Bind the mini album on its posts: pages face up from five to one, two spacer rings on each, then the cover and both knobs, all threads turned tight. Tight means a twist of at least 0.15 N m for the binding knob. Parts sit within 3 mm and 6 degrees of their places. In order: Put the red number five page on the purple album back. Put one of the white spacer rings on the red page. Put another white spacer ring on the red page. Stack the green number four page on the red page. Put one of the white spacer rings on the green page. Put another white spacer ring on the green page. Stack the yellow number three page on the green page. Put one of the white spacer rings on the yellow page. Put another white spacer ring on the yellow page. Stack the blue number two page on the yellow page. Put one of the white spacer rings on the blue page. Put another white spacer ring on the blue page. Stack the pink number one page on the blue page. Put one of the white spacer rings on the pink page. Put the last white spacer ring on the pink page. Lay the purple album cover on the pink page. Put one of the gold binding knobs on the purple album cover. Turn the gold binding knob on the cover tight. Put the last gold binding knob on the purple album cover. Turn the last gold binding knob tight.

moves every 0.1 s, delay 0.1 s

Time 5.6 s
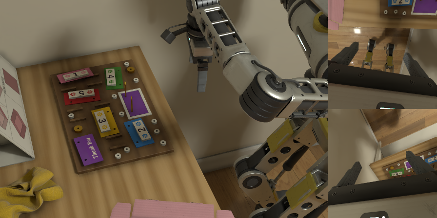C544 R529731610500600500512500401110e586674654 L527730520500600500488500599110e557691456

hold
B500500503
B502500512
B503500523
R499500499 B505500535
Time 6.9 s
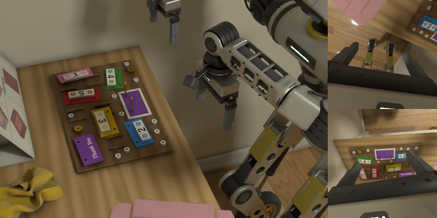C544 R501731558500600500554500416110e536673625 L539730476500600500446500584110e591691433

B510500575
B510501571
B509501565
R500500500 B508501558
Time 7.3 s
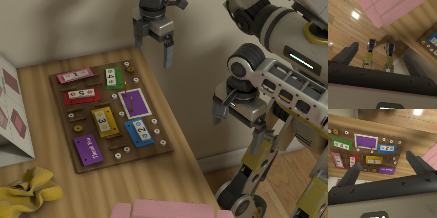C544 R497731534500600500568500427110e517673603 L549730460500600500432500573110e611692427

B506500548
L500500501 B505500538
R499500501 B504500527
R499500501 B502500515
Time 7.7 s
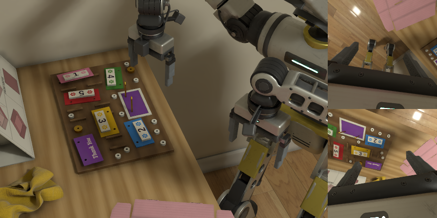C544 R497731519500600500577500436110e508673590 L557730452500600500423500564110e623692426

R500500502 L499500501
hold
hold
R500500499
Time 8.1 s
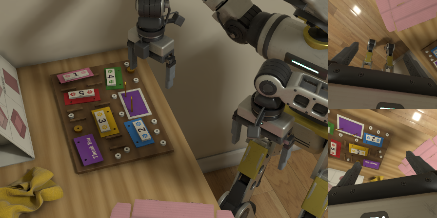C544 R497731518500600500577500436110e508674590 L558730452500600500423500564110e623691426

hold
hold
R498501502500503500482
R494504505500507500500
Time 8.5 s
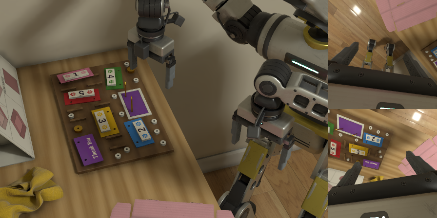C544 R496731519500600500575500434092e508674590 L558730452500600500423500564110e623691426

R486513513500516500500
R477523521500526500500
R468531528500536500500
R463535533501542501500
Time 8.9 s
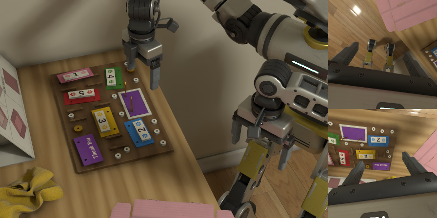C544 R488740527500600500548500412092e507680596 L558730452500600500423500564110e623691426

R461537535501545501500e500520520
R461537536500546501500e501517517
R461537536500546501500e501514513
R461537536501545501500e499511507
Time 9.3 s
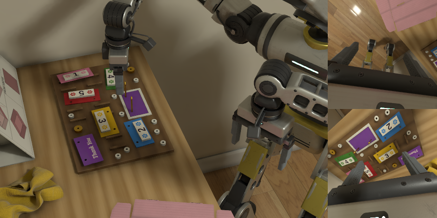C544 R470758544500600501475501403092e507688604 L558730452500600500423500564110e623691426

R460537536501545501500e497509502
R460536536501546501500
R460537536501546502500
R461536534500544502500
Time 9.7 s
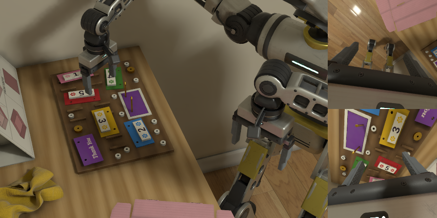C544 R455771558500600502425501433092e504693604 L558730452500600500423500564110e623691426

R466530530500539502500
R472521525500533501500
R481511516500521501500
R490504509500511501500
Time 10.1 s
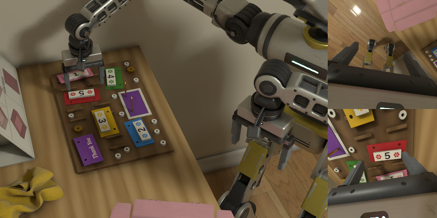C544 R443781569500600502403500477092e501701603 L558730452500600500423500564110e623691426

R496500503
hold
hold
hold
R499501499
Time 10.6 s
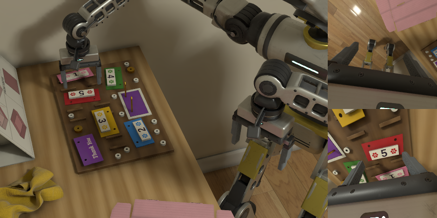C544 R443781569499600502402499478092e501701603 L558730452500600500423500563110e623691426

R498503498
R497507498499500499500
R497510498
R498513498499500499500
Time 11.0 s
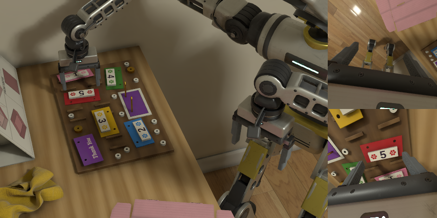C544 R441784568500600501402500478092e500705603 L558730452500600500423500564110e623691426

R499514499
R499514500
R500512500
R500508500
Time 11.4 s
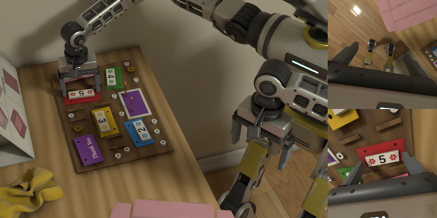C544 R441790568500600501402501478092e499709603 L558730452500600500423500564110e623691426

R500504500
hold
hold
R500500499500500500483
hold
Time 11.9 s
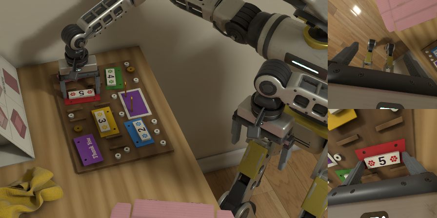C544 R441791568500600500402500478081e499710603 L558730452500600500423500564110e623691426

R500501500
hold
hold
hold
R500496500
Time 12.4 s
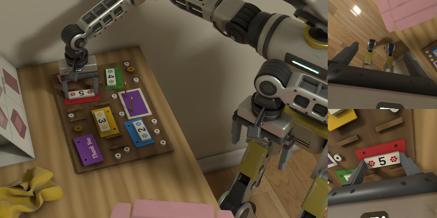C544 R441791568500600500402500478079e499710603 L558730452500600500423500563110e623691426

R502490500500502500500
R508479498500508500500e506474501
R517469497500516500500e511458501
R531463497500527500500e519447502
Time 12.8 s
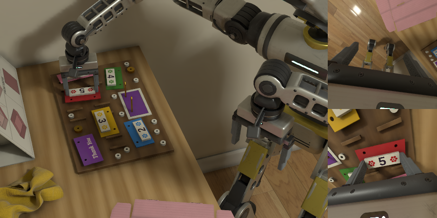C544 R445783567500600500400500490079e501700603 L558730452500600500423500564110e623691426

R543466497500538500500
R551475497500545499500
R553485496500548499500
R554494495500548499500
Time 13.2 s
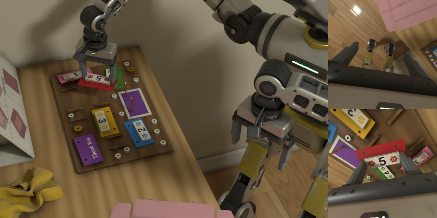C544 R465771566500600500413500550079e513678603 L558730452500600500423500564110e623692426

R552499494500547499500
R547503494500542499500e518477492
R538505496500535499500e513490502
R524504498500523500500e508499507
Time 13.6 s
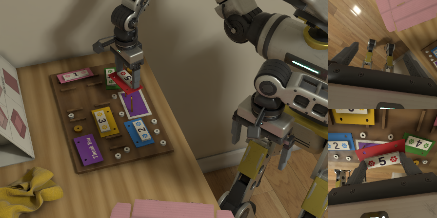C544 R483772563500600500453500588079e521668600 L558730451500600500423500563110e623691426

R512502499500511500500e504501506
R505500499500504499500
hold
R500500500500501500500
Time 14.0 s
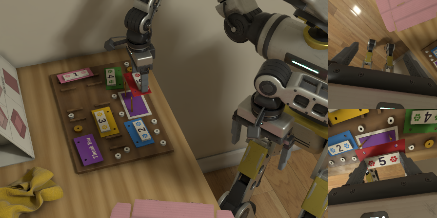C544 R488772563501600500468500595079e523668601 L558730452500600500423500564110e623691426

hold
hold
R498500498
R497501496
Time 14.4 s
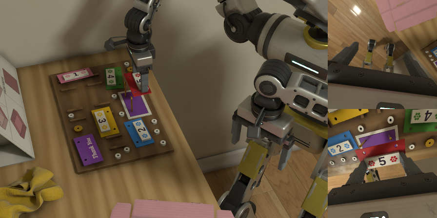C544 R487773562501600500469500595079e522668601 L558730452500600500423500564110e623691426

R495502494
R493502493
R495502495
R498502498
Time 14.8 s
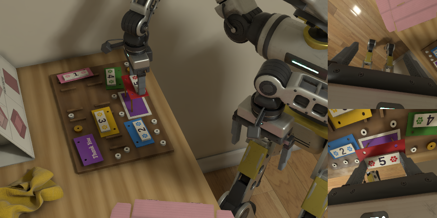C544 R485773560501600500468500595079e519669600 L558730452500600500423500564110e623691426

R499503500
R500504500
R500504500
R500506500
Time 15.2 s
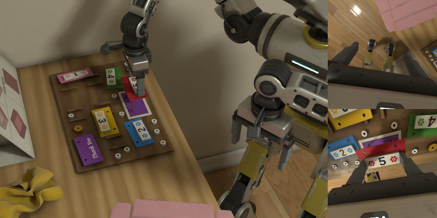C544 R485775560501600500468500595079e518670600 L558730452500600500423500564110e623691426

R500511500
R500516500
R500519500
R500521500
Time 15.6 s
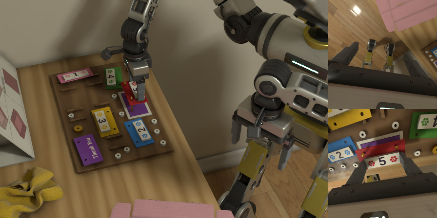C544 R485782560501600500468500595079e514673598 L558730452500600500423500564110e623691426

R500522500
R500520500
R500514500
R500507499500500501510
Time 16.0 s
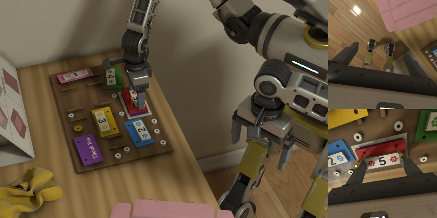C544 R485789560501600500468500595079e509677596 L558730452500600500423500564110e623691426

hold
R500501500
hold
hold
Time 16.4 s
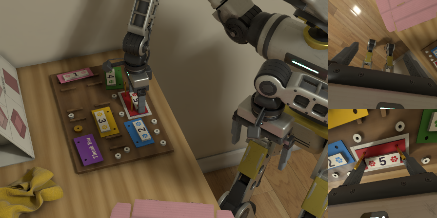C544 R485790560500600500468500595089e509677596 L558730452500600500423500564110e623691426

hold
R500495500
R500489500
R500479500
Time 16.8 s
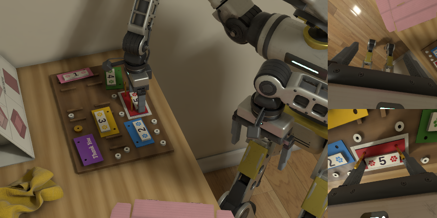C544 R485787560500600500468500595089e510676596 L558730452500600500423500564110e623691426

R500470500500500500460
R499464498500500500460
R496465495500500499460
R489475486500500499469
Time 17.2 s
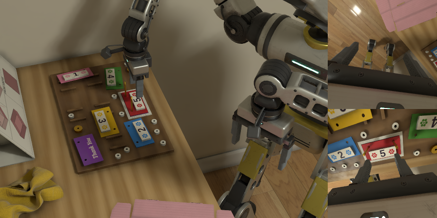C544 R484772558500600500469500595049e518670599 L558730452500600500423500564110e623691426

R482487477500500500500
R478505472
R479520474
R486530482
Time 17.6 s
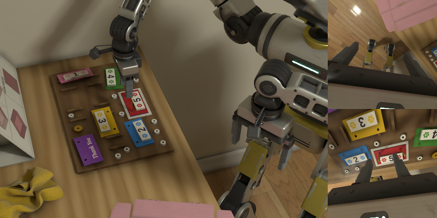C544 R475776548501600501469500595026e509675594 L558730452500600500423500564110e623691426

R492531490
R497522496
R499513499
hold
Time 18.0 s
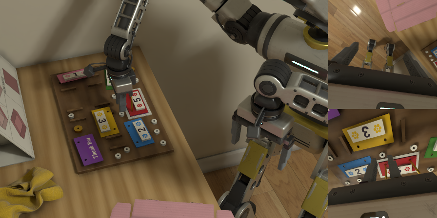C544 R474784546500600500469500595026e503680590 L558730452500600500423500564110e623691426

hold
hold
R500501501
R500502500
R501506500
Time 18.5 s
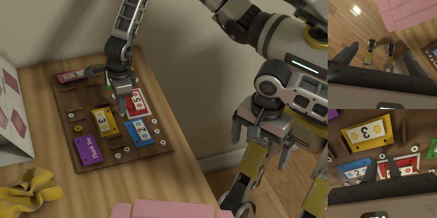C544 R474785546500600500469500595026e503681590 L558730452500600500423500563110e623691426

R501510500
R500513500
R500514500
R500510500
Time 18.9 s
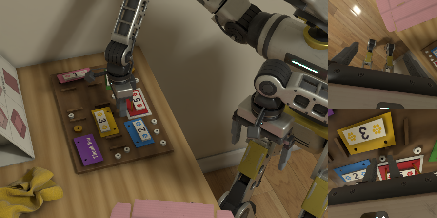C544 R474790546500600500469500595026e501683589 L558730452500600500423500563110e623691426

R500505500
hold
R500501500
R500500500500500500486
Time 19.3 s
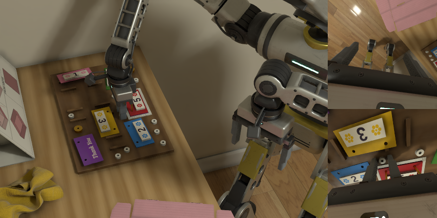C544 R474791546500600500469500595026e500684589 L558730452500600500423500564110e623691426

R500500500
R500501500
hold
hold
hold
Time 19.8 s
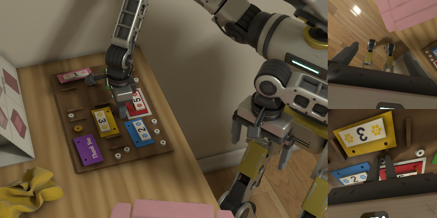C544 R474791546500600500469500595015e500684589 L558730452500600500423500564110e623691426

R500497500
R500492500
R500481500
R500472500
R500467500
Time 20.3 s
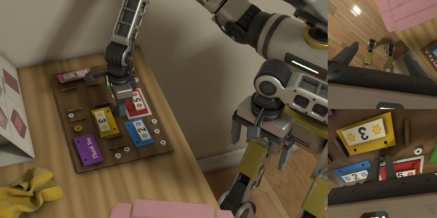C544 R474786546500600500469500595015e503680591 L558730452500600500423500564110e623691426

R501467500
R505474502
R511483505
R518492508
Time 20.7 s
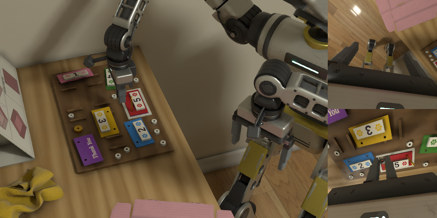C544 R475773547500600500469500595015e510674594 L558730452500600500423500563110e623691426

R522498509
R518500507
R511500504
R505500502
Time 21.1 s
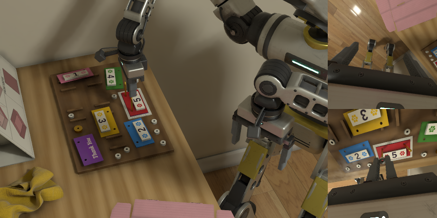C544 R483772550500600500469500595015e514671596 L558730452500600500423500564110e623691426

hold
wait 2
R499501500
R497502499
R495503498
